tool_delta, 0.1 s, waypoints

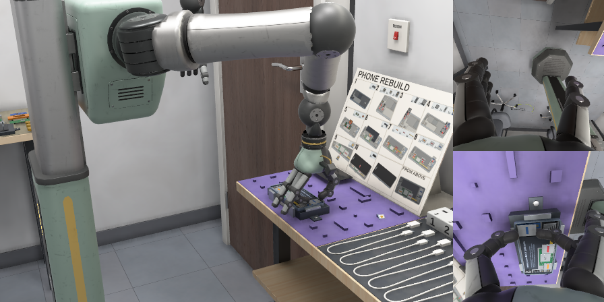R 190 603 1277, -1 100 -1, -92 -1 -40, 26, tips 0 -25 129, 23 94 136, 0 19 131, -23 95 136. L -112 377 1775, 0 100 0, 40 0 -92, 126, tips 0 76 145, 23 -74 147, 0 -74 147, -23 -74 147. Base. Camera 632, -2 34 94, 100 4 0

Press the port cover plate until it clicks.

R500500500499500499506t500498500i500505496m500504500r500504496 L500500500500500500500 B500500500
